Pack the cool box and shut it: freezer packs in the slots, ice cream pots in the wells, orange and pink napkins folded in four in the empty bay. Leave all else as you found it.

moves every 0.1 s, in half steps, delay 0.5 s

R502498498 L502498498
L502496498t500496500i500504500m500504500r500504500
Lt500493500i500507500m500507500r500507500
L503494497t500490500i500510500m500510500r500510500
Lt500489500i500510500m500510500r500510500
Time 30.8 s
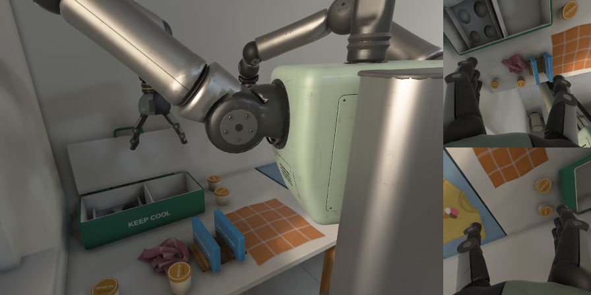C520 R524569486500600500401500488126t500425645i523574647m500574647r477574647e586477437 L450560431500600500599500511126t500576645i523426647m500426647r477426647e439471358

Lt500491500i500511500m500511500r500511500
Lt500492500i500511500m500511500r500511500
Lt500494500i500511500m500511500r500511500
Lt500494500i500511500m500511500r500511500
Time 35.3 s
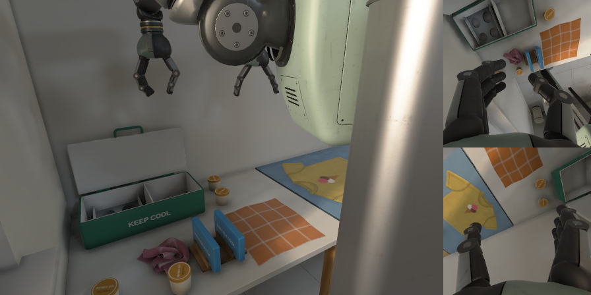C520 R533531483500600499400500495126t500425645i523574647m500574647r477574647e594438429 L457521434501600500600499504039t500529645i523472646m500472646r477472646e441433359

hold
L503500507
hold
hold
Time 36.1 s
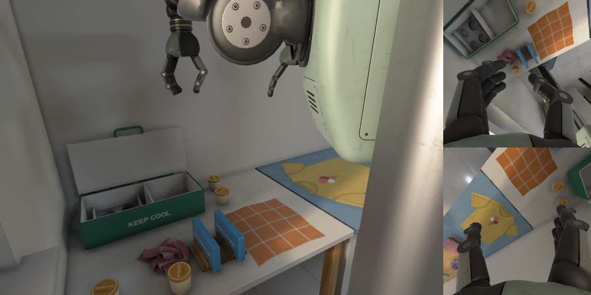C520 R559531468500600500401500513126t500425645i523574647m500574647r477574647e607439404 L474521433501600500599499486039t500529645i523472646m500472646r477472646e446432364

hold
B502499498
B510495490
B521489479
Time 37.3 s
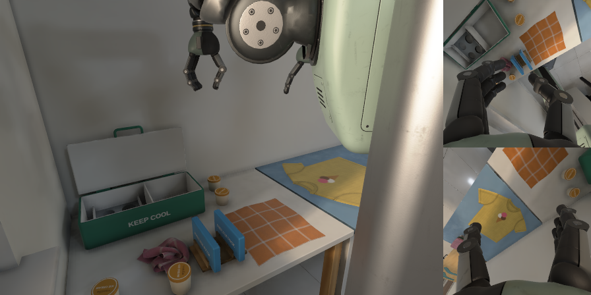C520 R578530477500600500402500521126t500425645i523574647m500574647r477574647e621439410 L491520448500600500598500478039t500529645i523472646m500472646r477472646e457432382

hold
hold
hold
hold
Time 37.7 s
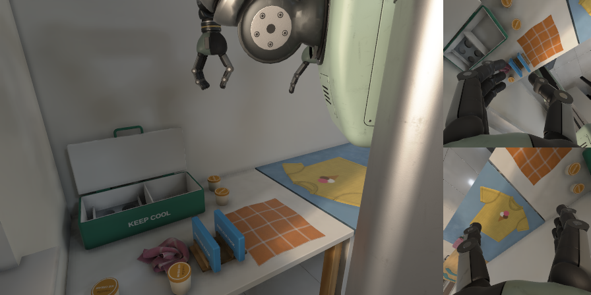C520 R579529477500600500402500522126t500425645i523574647m500574647r477574647e623438411 L492520449501600500597499477039t500529645i523472646m500472646r477472646e457433383

hold
R499496494 L498498491
L500502500500496500500
L499504504500492502500
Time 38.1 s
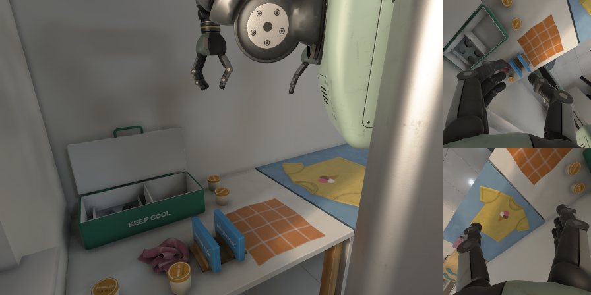C520 R581531479500600500402500522126t500425645i523574647m500574647r477574647e623439411 L494521452500600500597500477039t500529645i523472646m500472646r477472646e459432385

R506502501 L492508500502486502500
L483512494502478500500e493504492
L476514489502472500500e494504489
L470518487504466501500e490510490
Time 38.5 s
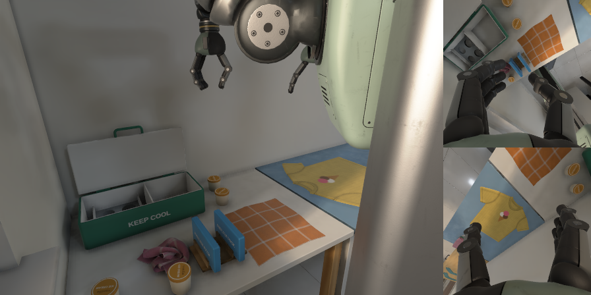C520 R579530477500600500402500522126t500425645i523574647m500574647r477574647e623439411 L492520450501600500597499477039t500529645i523472646m500472646r477472646e458433384

L466524489504460501500e486514489
L464528488504456501500e486514489
L462534486504450501500e485518484
L463538484504444501500e483520484
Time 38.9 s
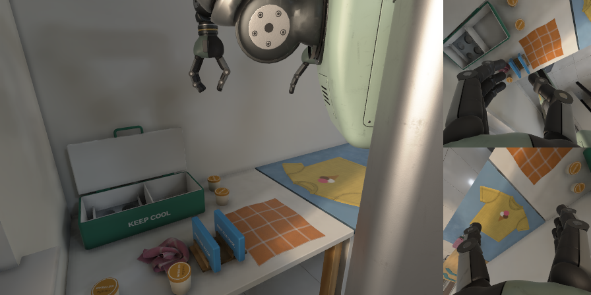C520 R581530479500600500402500522126t500425645i523574647m500574647r477574647e623439411 L490523451500600501599500488039t500529645i523472646m500472646r477472646e457433384

L459544479504440499500e479524481
L461548473504438499500e478526481
R501498494 L464552470504432499500e478530481
L466556468504430499500
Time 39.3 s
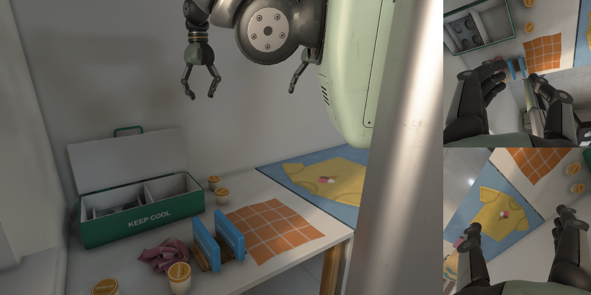C520 R580530478500600500402500522126t500425645i523574647m500574647r477574647e623439411 L482528449499600503598500518039t500529645i523472646m500472646r477472646e454436380

L471562465503428497500
L477564462503426497500e477538483
L482566461503424497500e477542483
L488568459503424497500e479544485
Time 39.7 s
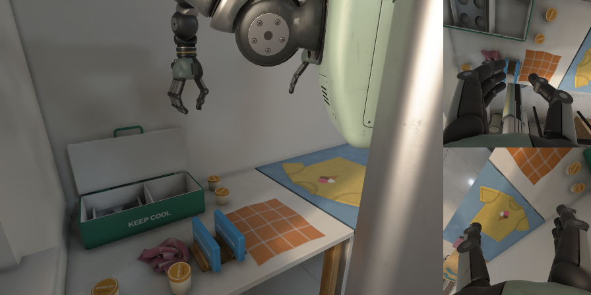C520 R580530478500600500402500522126t500425645i523574647m500574647r477574647e623439411 L473538445499600505581498559039t500529645i523472646m500472646r477472646e450441375

L496568454501424496500e479544485
L502570453501422494500e480546488
L508568455501424494500e482546488
L516568452499424494500e483548492
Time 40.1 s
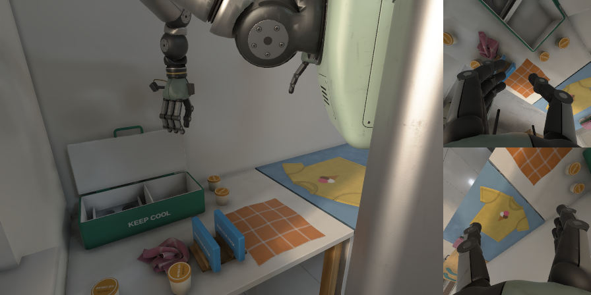C520 R580530478500600500402500522126t500425645i523574647m500574647r477574647e623439411 L466552438498600506537495593039t500529645i523472646m500472646r477472646e445448370

L521564451499426496500e485546493
L525562452499428496500e487546495
L528556453497430495500e488544497
L530552455497432495500e490542500
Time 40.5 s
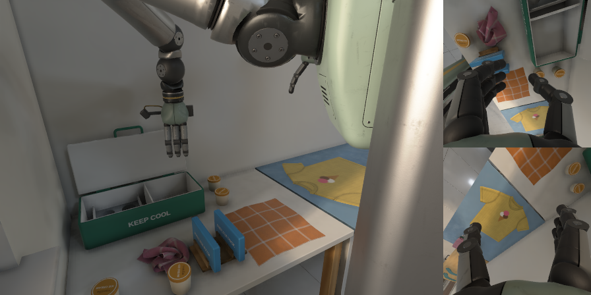C520 R580530478500600500402500522126t500425645i523574647m500574647r477574647e623439411 L464568429499600507479493598039t500529645i523472646m500472646r477472646e441458366

L532548456498436498500e492540500
L534542456498440498500e494536501
L534538458497442497500e494534501
L533532460497446497500e495530503
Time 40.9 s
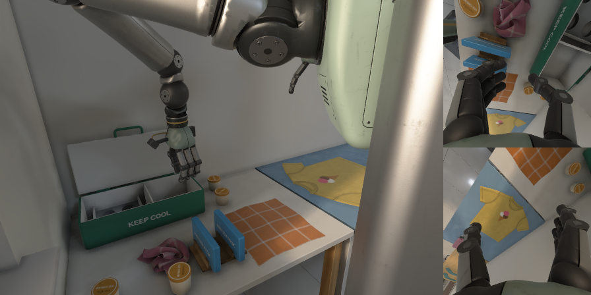C520 R580530478500600500402500522126t500425645i523574647m500574647r477574647e623439411 L468583420500600506430496571039t500529645i523472646m500472646r477472646e437468363

L533528462498450500500e496528507
L528524465498454500500e497528505
L525520469498458500500e497526503
L522518472498462500500e498518508
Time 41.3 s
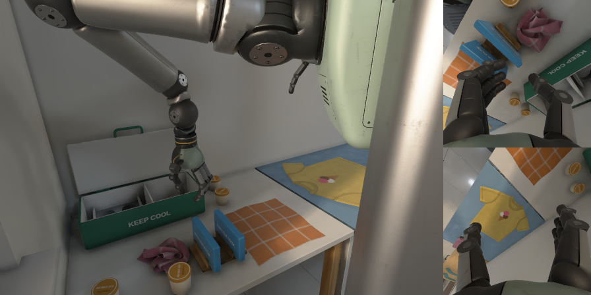C520 R580530478500600500402500522126t500425645i523574647m500574647r477574647e623439411 L475594410501600504404499529039t500529645i523472646m500472646r477472646e436476363

L520514474498468500500e499516506
L520510476498474502500e500516508
L516508481500476502500e501514506
L512506484500482500500e500508500
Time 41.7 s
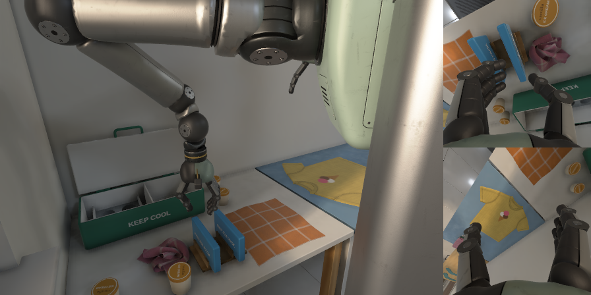C520 R580530478500600500402500522126t500425645i523574647m500574647r477574647e623439411 L482601402501600502400501491039t500529645i523472646m500472646r477472646e435483364

L509504488500488500500e497506503
L506502491500492500500e497504503
Le500502500
L501498496500498500500
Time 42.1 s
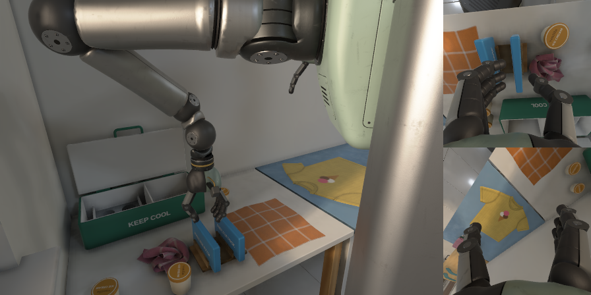C520 R580530478500600500402500522126t500425645i523574647m500574647r477574647e623439411 L486605397500600501406500466039t500529645i523472646m500472646r477472646e435487365

hold
L502498498
hold
L497504503
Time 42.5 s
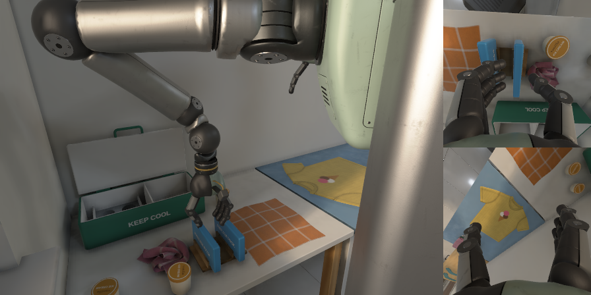C520 R580530478500600500402500522126t500425645i523574647m500574647r477574647e623439411 L488606395500600500410500456039t500529645i523472646m500472646r477472646e435488366

L491516512e498500526
L485528521500498500500e499502543
L482540529
L482542527500498500500
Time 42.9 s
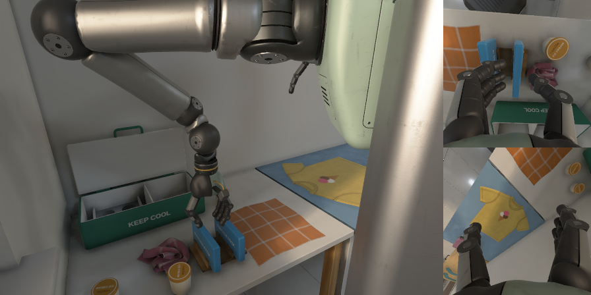C520 R580530478500600500402500522126t500425645i523574647m500574647r477574647e623439411 L488606395500600500411500455039t500529645i523472646m500472646r477472646e435488366

L490538516500498500500e504510548
L497536505t500497500i500503500m500503500r500503500
L500534500t500493500i500506500m500506500r500506500
L501524496t500490500i500509500m500509500r500509500
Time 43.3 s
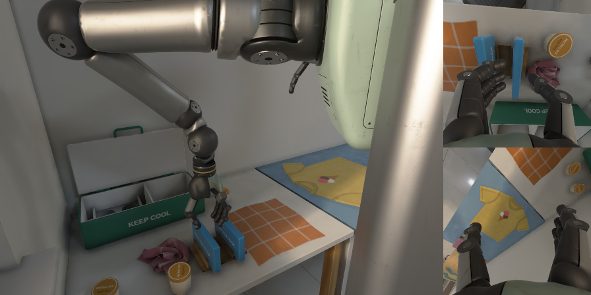C520 R580530478500600500402500522126t500425645i523574647m500574647r477574647e623439411 L486610398500600500411500455039t500529645i523472646m500472646r477472646e435488371

L501508496t500489500i500511500m500511500r500511500
Lt500497499i500501500m500501500r500501500
Lt500491497i500504499m500504499r500504499
Lt500485493i500506497m500506497r500506497
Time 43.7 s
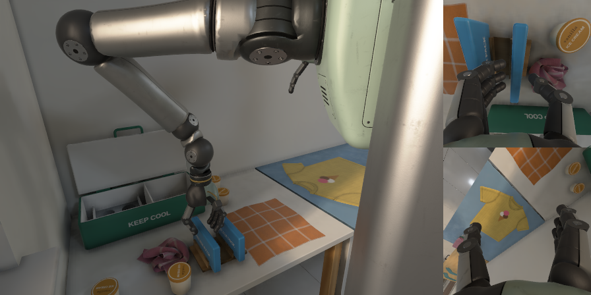C520 R580530478500600500402500522126t500425645i523574647m500574647r477574647e623439411 L483619402500600500412500453038t500529645i523473646m500473646r477473646e435491381

Lt500481492i500510497m500510497r500510497
L502498498
L502484498i500510497m500510497r500511497
L502460498m500511497
